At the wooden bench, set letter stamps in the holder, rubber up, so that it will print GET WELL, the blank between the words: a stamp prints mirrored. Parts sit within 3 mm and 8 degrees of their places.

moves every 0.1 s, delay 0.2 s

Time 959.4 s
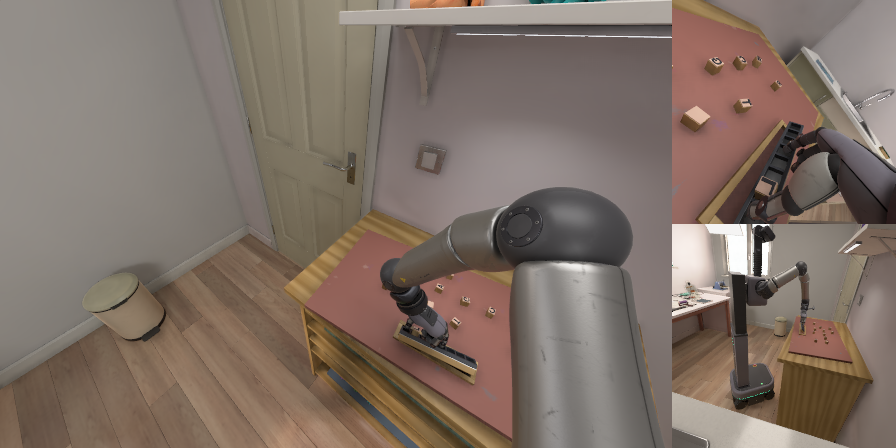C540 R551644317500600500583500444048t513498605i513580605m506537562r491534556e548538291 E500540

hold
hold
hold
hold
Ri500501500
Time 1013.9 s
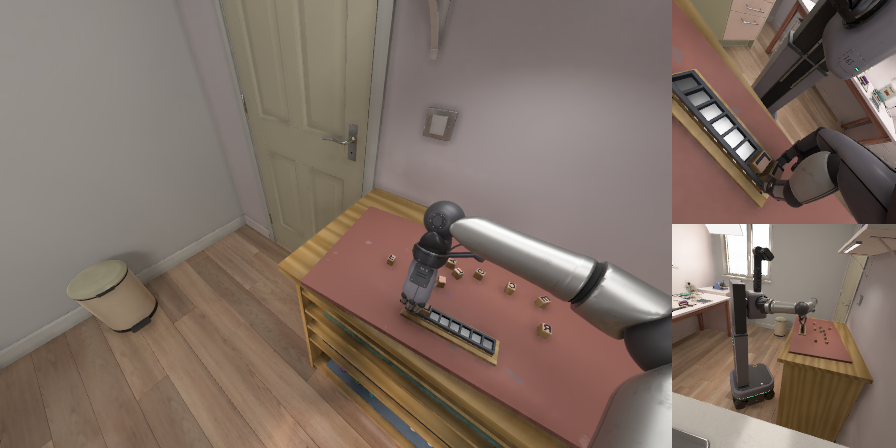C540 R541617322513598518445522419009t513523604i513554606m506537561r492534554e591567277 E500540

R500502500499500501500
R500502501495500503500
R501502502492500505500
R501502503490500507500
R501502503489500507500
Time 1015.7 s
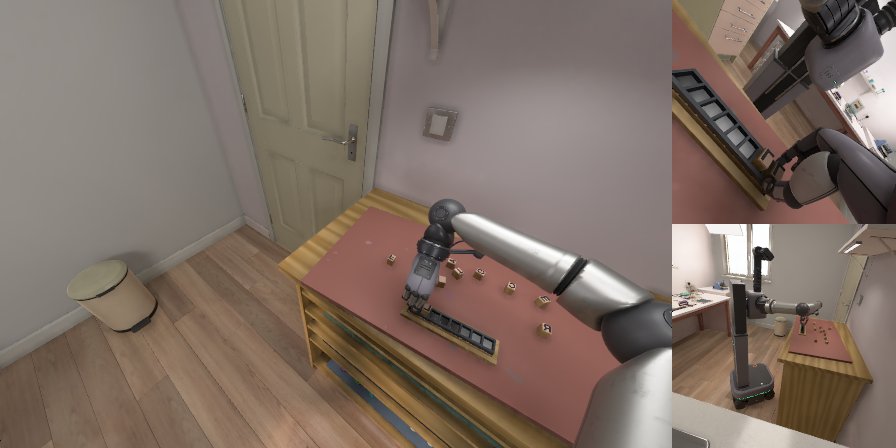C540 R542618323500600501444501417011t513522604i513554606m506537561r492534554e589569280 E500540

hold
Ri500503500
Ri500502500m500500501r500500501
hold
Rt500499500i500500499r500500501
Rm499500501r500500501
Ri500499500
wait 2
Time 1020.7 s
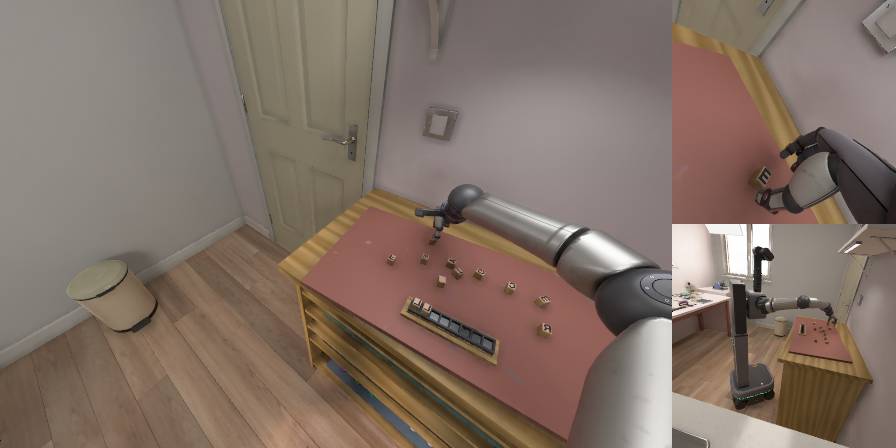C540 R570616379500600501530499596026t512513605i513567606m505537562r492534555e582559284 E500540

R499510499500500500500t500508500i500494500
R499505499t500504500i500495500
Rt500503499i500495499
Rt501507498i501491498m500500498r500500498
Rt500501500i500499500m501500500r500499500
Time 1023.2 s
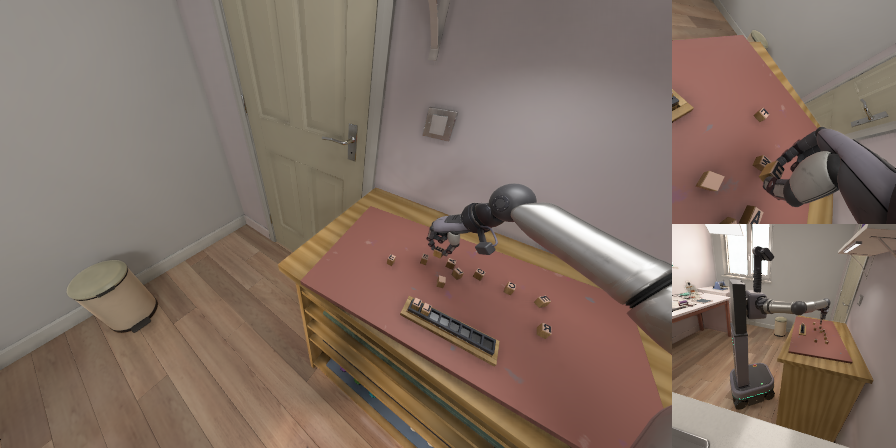C540 R561609352511599502422508562009t513524604i513554605m505537563r492534555e596565268 E500540

R485500450503437496500t500502500
R486500452503439497500e503505496
R487500454503442497500e503506496
R488502457503446498500
R490503462503452498500
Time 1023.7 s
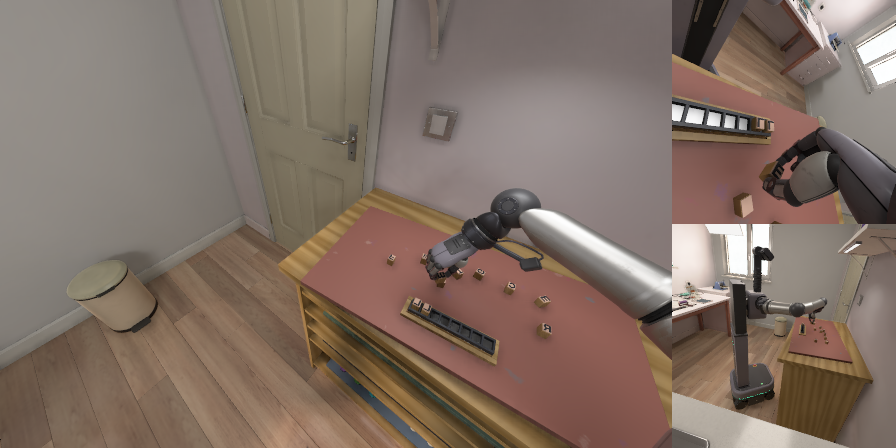C540 R555608332509598517403513477009t513524605i513554605m505537563r492534555e598567264 E500540

R491504467503458499500
R492504473502466499500
R494504480501474500500i500498500
R496503487501483500500t500503499
hold
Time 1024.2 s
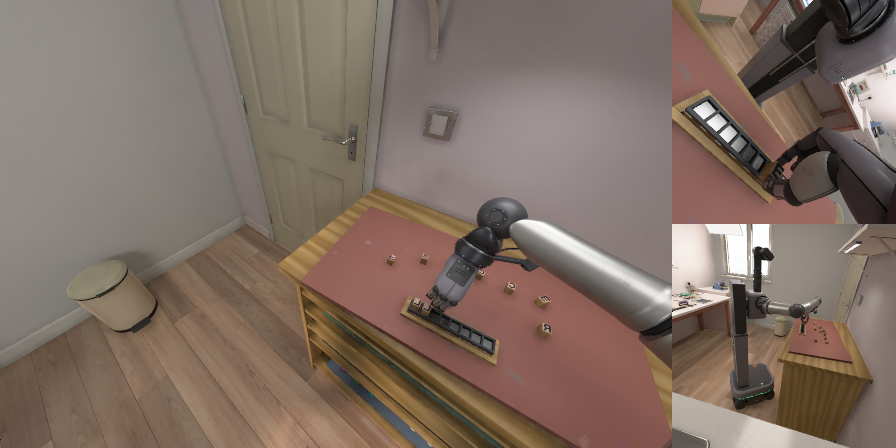C540 R551610318498597524436517425009t513524605i513554605m505537563r492534555e599568263 E500540

hold
hold
hold
R499504500498499501500
R500508500498497502500
R500511500
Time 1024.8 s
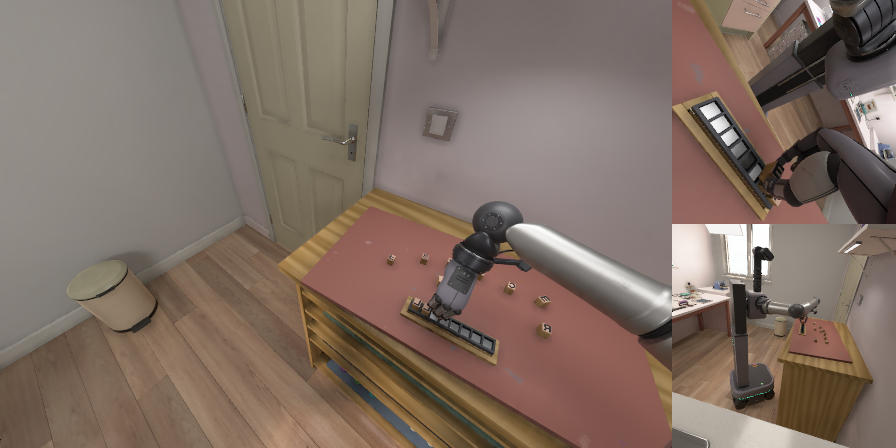C540 R550611316495597524445518419008t513525604i513555606m505537563r492534555e599568263 E500540

R500510500499498501500
R499508500t500502500
R499506500i500497499
R499504499499501499500
R499502498498501496500
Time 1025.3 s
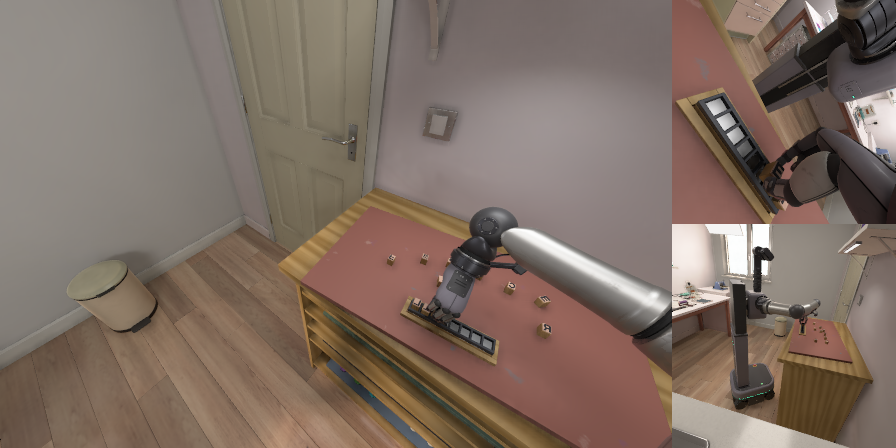C540 R551614316493597522447515417008t513525604i513555606m505537563r492534555e599569263 E500540

R496501499496502491500
R494501501495502487500
R494502501496503487500
R496502501498502490500t501503499
R498502500500501494500
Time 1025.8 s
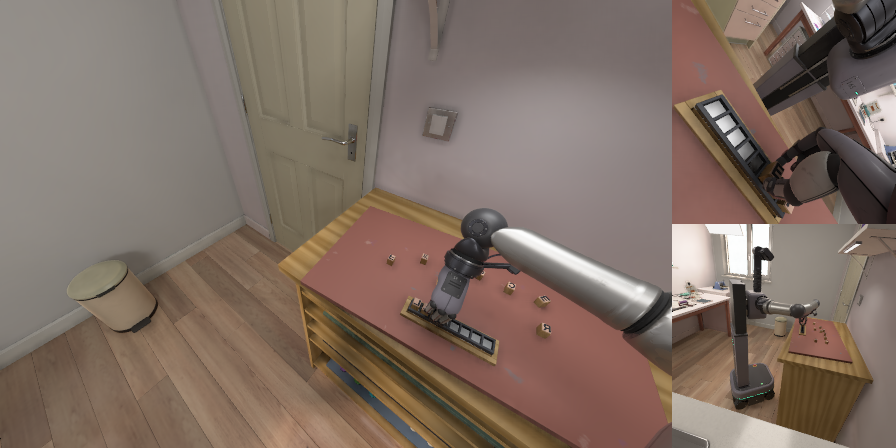C540 R550616316501598518447516417009t512524605i513554605m505537563r492534555e597568266 E500540

hold
hold
hold
hold
Rt500504499
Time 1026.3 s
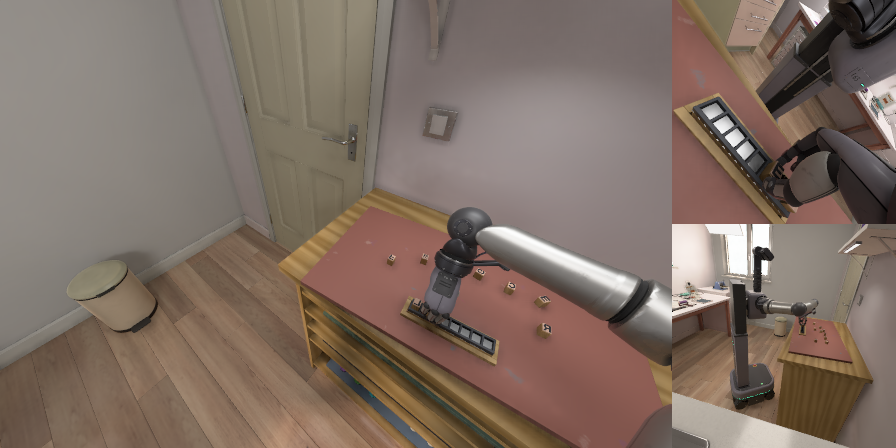C540 R550617316510598517447520418008t513524604i513554605m505537563r492534555e596567269 E500540

Rt500504500
R499500499502500500500
R499502499503500500500
R500502499500500502500
R500502500496500504500t500504499
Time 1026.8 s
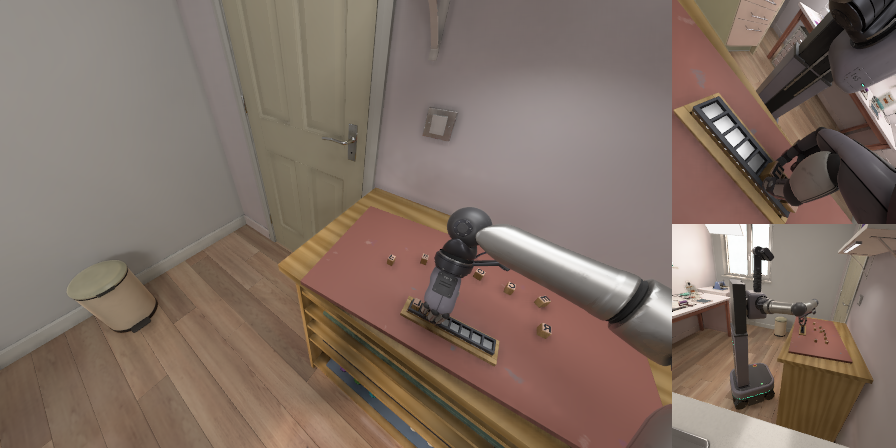C540 R550617316510598517447520418008t513524605i513554605m505537563r492534555e596567269 E500540

R501502502492500506500
R501502503490500507500t500504499
R501502503489500507500
R501501502490500507500
R500501501492500505500i500498500
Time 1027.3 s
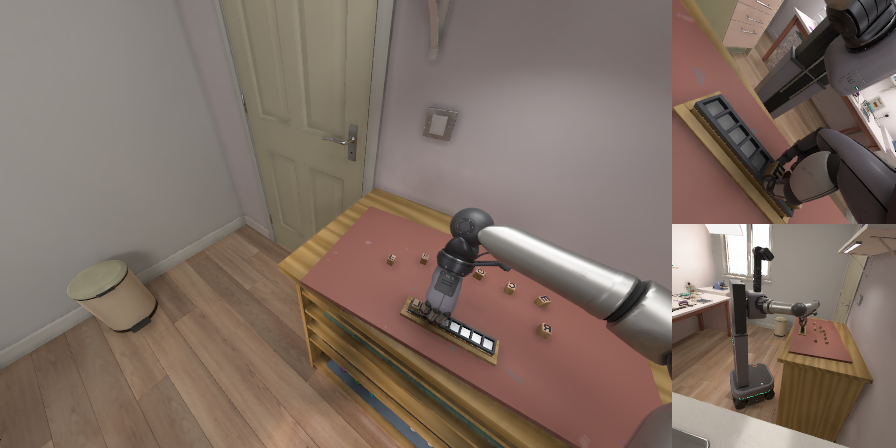C540 R550618316504599512446512417009t513524605i513554605m505537563r492534555e596568270 E500540

Rt500504499
R499501500498500501500i500499500
hold
Rt501504499i500499500
Ri500500499
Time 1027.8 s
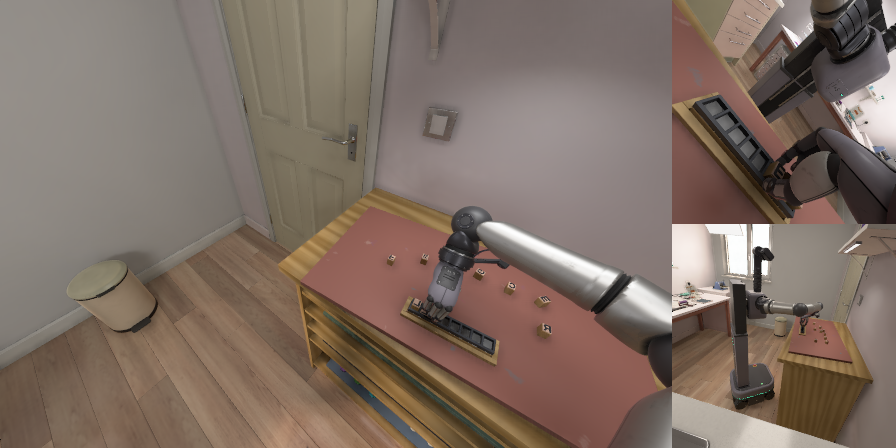C540 R550618316497600501445499416009t512524605i513554606m505537563r492534555e594568272 E500540

Ri500499500
hold
hold
hold
hold
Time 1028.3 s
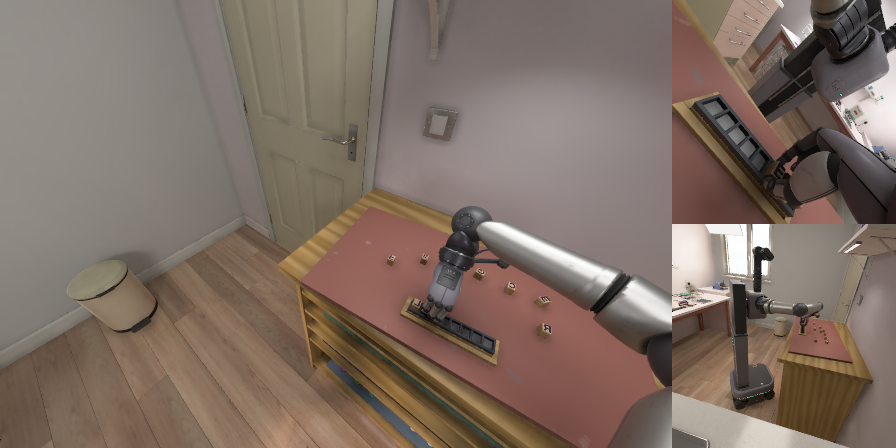C540 R550618317497600501445499416009t513524605i513554606m505537563r492534555e594568272 E500540

Ri500499499
hold
Rt500503499
hold
hold
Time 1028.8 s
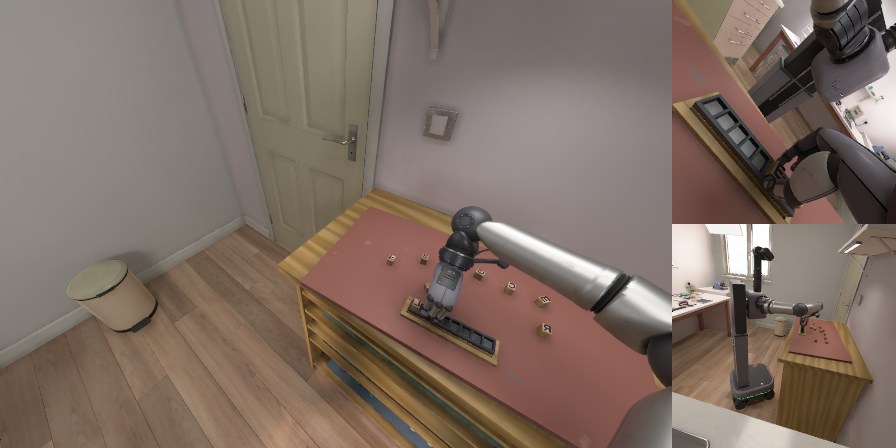C540 R550618317497600501445499416008t513525604i513555605m505537563r492534555e594568272 E500540

hold
Rt501506499i501494499m500500499r500500499
Rt501509498i501492498m500500497r500500497
R499500499t501505499i501495499m500500499r500500499
Rt500500499i500501500m500500501r500500501
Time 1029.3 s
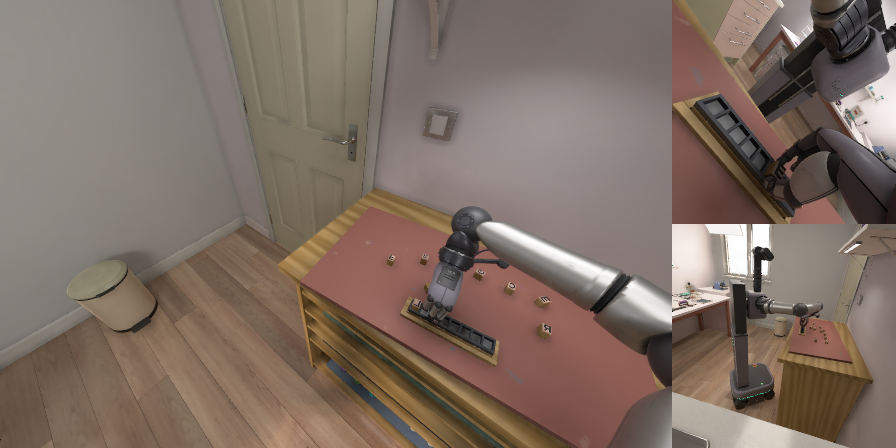C540 R550618317497600501445499416008t513525604i513555605m505537563r492534555e594568272 E500540

R499500500t500497500i500502500
R499499500t500497500i500504500
R499498500
Rt500499500
hold
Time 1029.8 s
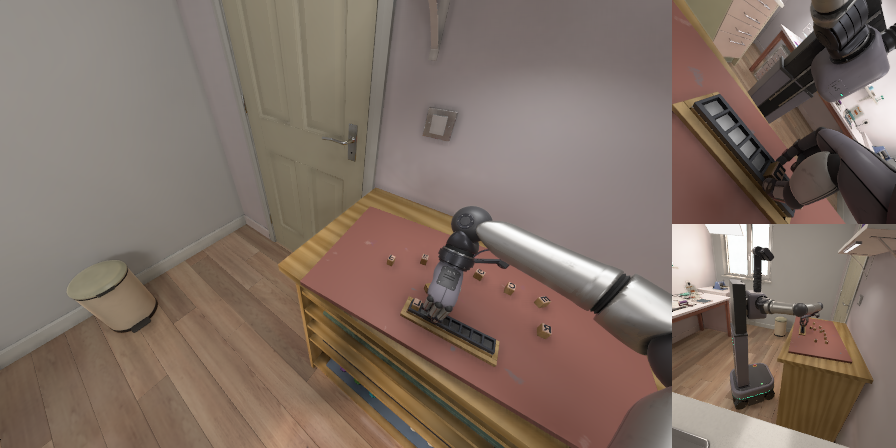C540 R550618317497600501445499416011t513522604i513556605m505537563r492534555e594568272 E500540

Rt500499500
hold
hold
hold
hold
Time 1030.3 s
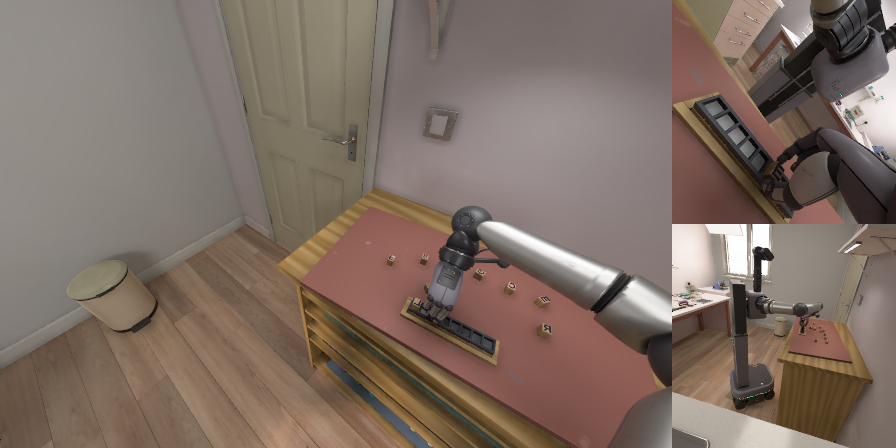C540 R550618317497600501445499416014t513521604i513558605m505537563r492534555e594568272 E500540

hold
hold
hold
hold
hold
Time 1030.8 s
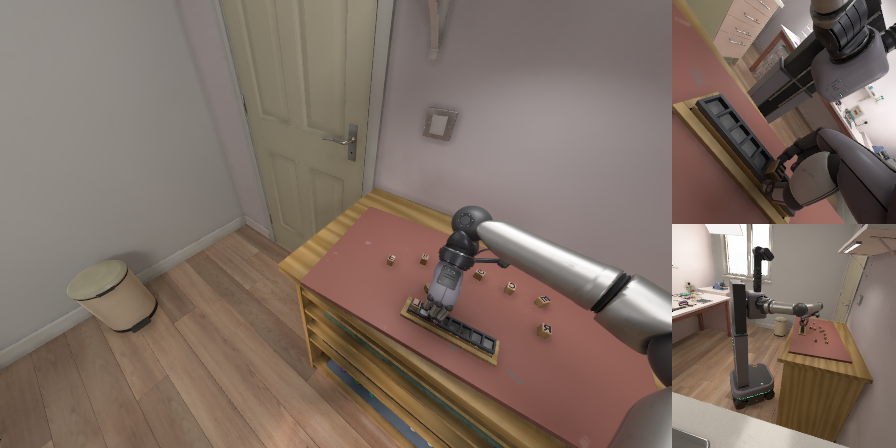C540 R550618317497600501445499416014t513521604i513558605m505537563r492534555e594568272 E500540

hold
hold
Ri499500500
hold
hold
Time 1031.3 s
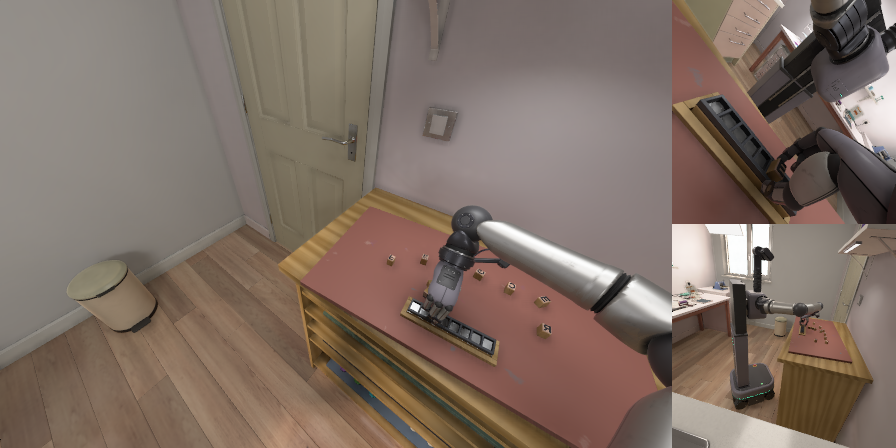C540 R550618317497600501445499416015t513520604i513558605m505537563r492534555e594568272 E500540

hold
hold
hold
hold
hold
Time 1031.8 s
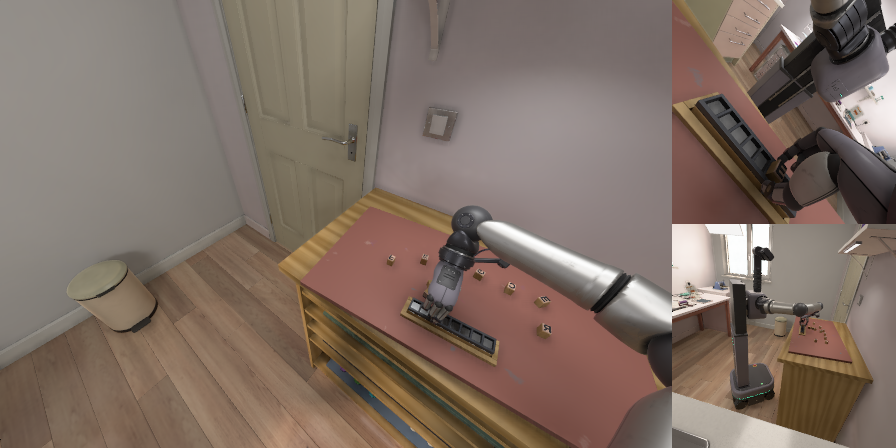C540 R550618317497600501445499416015t513520604i512559605m505537563r492534555e594568272 E500540

hold
hold
hold
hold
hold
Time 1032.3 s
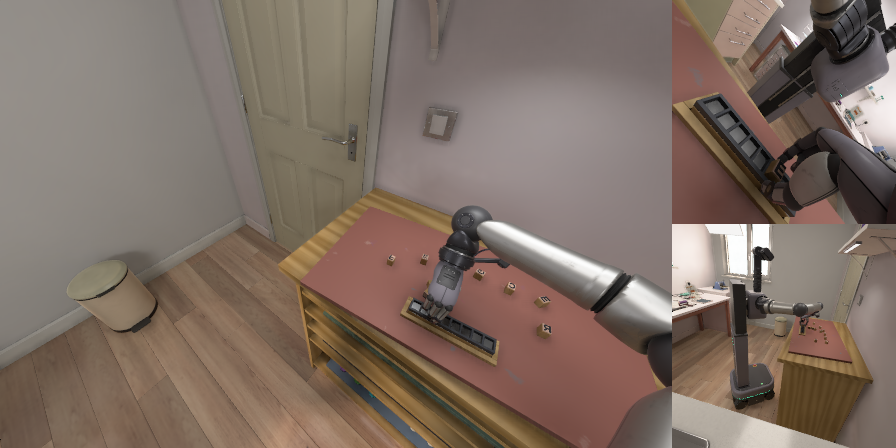C540 R550618317497600501445499416015t513520604i512559605m505537563r492534555e594568272 E500540

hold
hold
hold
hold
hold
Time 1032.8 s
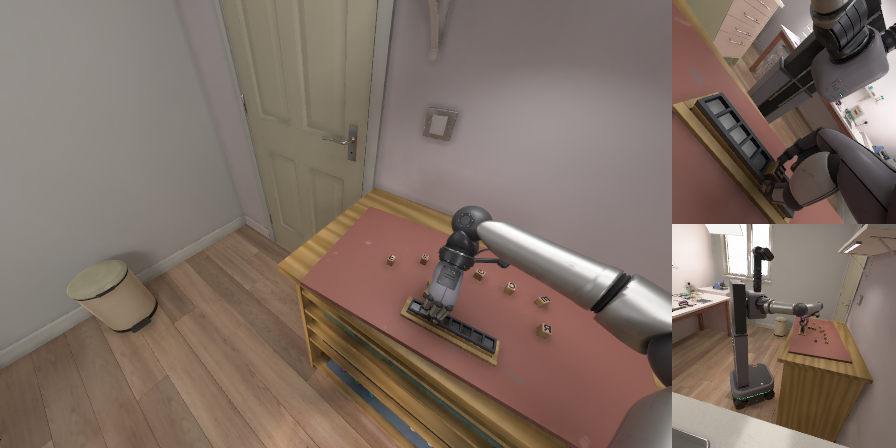C540 R550618317497600501445499416015t513520604i512559605m505537563r492534555e594568272 E500540

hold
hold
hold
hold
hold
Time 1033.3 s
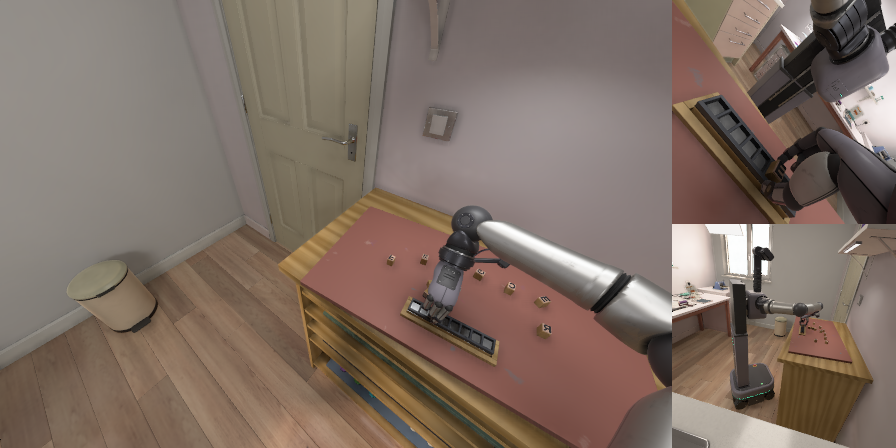C540 R550618317497600501445499416015t512520604i512559605m505537563r492534555e594568272 E500540

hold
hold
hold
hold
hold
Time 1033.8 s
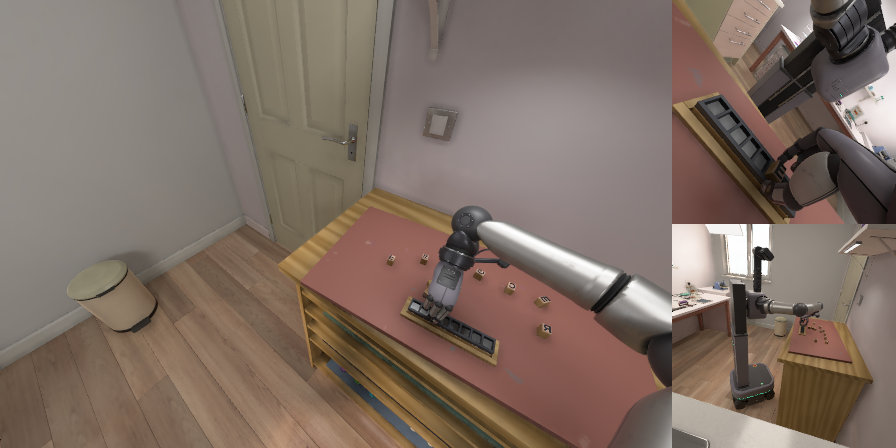C540 R550618317497600501445499416015t513520604i512559605m505537563r492534555e594568272 E500540

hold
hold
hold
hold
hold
